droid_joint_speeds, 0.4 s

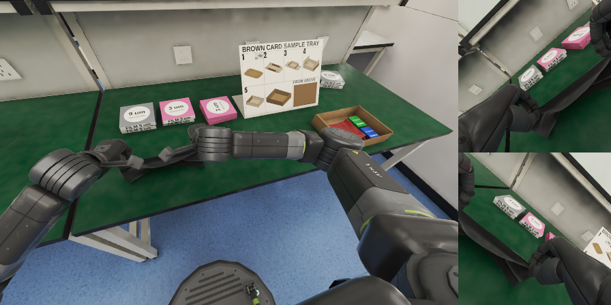R joints 75 30 -76 117 25 -88 75, 521 -51 92, 20 2 -98, 98 8 20, 0, tips 16 47 122, 22 59 126, 4 54 124, -13 52 122, -27 54 109. L joints 46 38 -39 124 22 -87 46, 516 162 92, 19 -2 -98, -98 8 -19, 0, tips 17 -50 120, 20 -62 126, 4 -56 124, -12 -54 121, -28 -55 109. Torso joints 189. Base. Head -17 43. Camera 148 -24 535, 58 -22 -78, -29 -96 5

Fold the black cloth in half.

[-0.12, 0.05, -0.14, 0.19, -0.33, -0.03, 0.17, 1.00, 0.000, 0.000, 0.000, 0.000, 0.000, 0.000, 0.000, 0.000, 0.000, 0.000, 0.000, 0.000, 0.000, 0.000, 0.000, -0.27, 0.10, -0.03, 0.19, -0.30, 0.18, 0.13, 1.00, 0.000, 0.000, 0.000, 0.000, 0.000, 0.000, 0.000, 0.000, 0.000, 0.000, 0.000, 0.000, 0.000, 0.000, 0.000, -0.001, 0.000, 0.000, 0.000, 0.00, 0.00]
